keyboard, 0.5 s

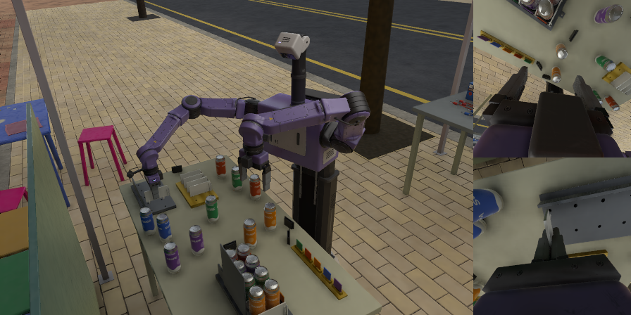R -422 965 1396, 0 100 0, -45 0 89, 7. L 21 725 1104, 0 100 0, -73 0 68, 94. Base. Camera 1057, -3 49 87, 100 6 0

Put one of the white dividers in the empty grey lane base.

R> f38 x7
